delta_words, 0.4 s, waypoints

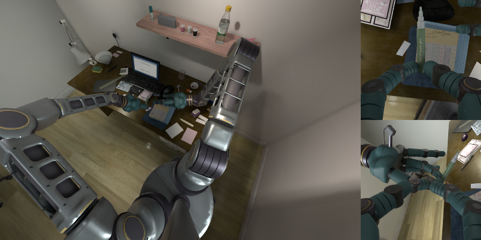R -180 870 609, -99 13 4, 12 76 64, 35, tips 0 -33 231, 37 164 206, 0 30 234, -37 165 206. L -308 953 617, 34 85 39, 92 -22 -32, 8, tips 0 20 231, 37 -149 219, 0 -16 234, -37 -149 219. Camera 1115, 0 89 46, 100 0 0

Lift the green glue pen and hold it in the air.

R left 39 down 5 away 15 tipnear 4 cw 5 open 1t500500500i500500500m500500500r500500500 L right 15 up 35 near 44 tipaway 8 ccw 4 tipright 13 close 8t500496499i500494495m500506497r500494495
